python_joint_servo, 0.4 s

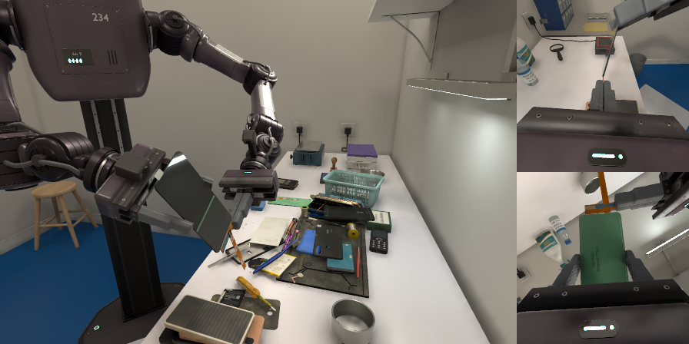R joints 26 -4 -13 72 -45 -25 36, 646 97 1040, 52 77 -35, -63 63 45, 72. L joints 35 56 -64 87 -6 12 -131, 610 173 971, 65 -66 -37, -73 -67 -9, 0. Torso joints 850. Camera 1027 4 1214, -84 44 -32, 48 88 -3
right.servo_j([0.449, -0.073, -0.233, 1.259, -0.783, -0.437, 0.632])
right.gripper.move(0.072)
left.servo_j([0.603, 0.970, -1.115, 1.523, -0.113, 0.214, -2.289])
left.gripper.move(0.000)
torso.move(0.850)

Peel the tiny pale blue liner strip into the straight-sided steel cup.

right.servo_j([0.444, -0.075, -0.234, 1.262, -0.774, -0.436, 0.629])
right.gripper.move(0.055)
left.servo_j([0.513, 0.965, -1.106, 1.628, 0.066, -0.010, -2.340])
